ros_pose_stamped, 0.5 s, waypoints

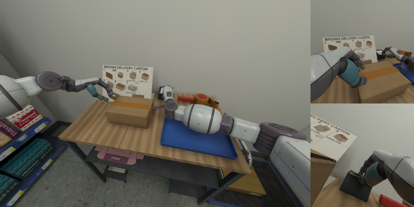R 932 -122 86, 81 -1 -58, 58 -13 81, 0, tips 22 50 152, 30 67 154, 6 70 153. L 759 251 189, 0 -59 -81, -95 25 -18, 27, tips 21 -34 153, 30 -82 155, 6 -82 154. Base. Camera 225 -5 536, 79 -4 -61, -6 -100 0
right_pose: {position: {x: 0.9320, y: -0.1217, z: 0.0857}, orientation: {x: 0.671, y: 0.584, z: 0.342, w: 0.303}}
right_gripper: {position: 0.0000}
right_thumb: {thumb_x: 0.0218, thumb_y: 0.0499, thumb_z: 0.1518}
right_index: {index_x: 0.0302, index_y: 0.0674, index_z: 0.1541}
right_middle: {middle_x: 0.0056, middle_y: 0.0699, middle_z: 0.1529}
left_pose: {position: {x: 0.7587, y: 0.2509, z: 0.1892}, orientation: {x: 0.560, y: -0.768, z: 0.249, w: 0.184}}
left_gripper: {position: 0.0272}
left_thumb: {thumb_x: 0.0212, thumb_y: -0.0342, thumb_z: 0.1530}
left_index: {index_x: 0.0298, index_y: -0.0819, index_z: 0.1547}
left_middle: {middle_x: 0.0055, middle_y: -0.0817, middle_z: 0.1541}
base: {forward: 0.0000, left: 0.0000, turn_left: 0.000}

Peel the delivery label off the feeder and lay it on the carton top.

right_pose: {position: {x: 0.9241, y: -0.1193, z: 0.0997}, orientation: {x: 0.671, y: 0.585, z: 0.341, w: 0.303}}
right_thumb: {thumb_x: 0.0218, thumb_y: 0.0580, thumb_z: 0.1488}
right_index: {index_x: 0.0292, index_y: 0.0584, index_z: 0.1506}
right_middle: {middle_x: 0.0058, middle_y: 0.0692, middle_z: 0.1519}
left_pose: {position: {x: 0.7591, y: 0.2507, z: 0.1883}, orientation: {x: 0.560, y: -0.768, z: 0.249, w: 0.184}}
left_thumb: {thumb_x: 0.0210, thumb_y: -0.0341, thumb_z: 0.1530}
left_middle: {middle_x: 0.0056, middle_y: -0.0816, middle_z: 0.1547}
base: {forward: -0.0009, left: 0.0002, turn_left: 0.000}
